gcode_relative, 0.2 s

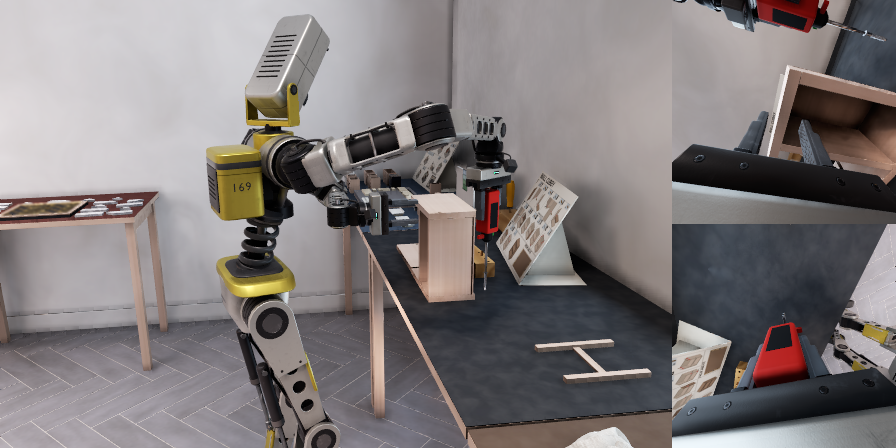R 507 -265 1069, 0 1 -100, -98 -22 0, 42. L 407 -66 1043, 96 -28 0, 0 0 -100, 44. Base. Camera -363 -1479 1432, 35 90 -25, 93 -36 -3

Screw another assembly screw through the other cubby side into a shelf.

T1 G91 G1 X0.0 Y0.0 Z0.0 A0.0 B0.0 C0.0 S32.0
T2 G91 G1 X9.4 Y-2.3 Z-0.2 A0.2 B0.1 C-0.2 S43.8
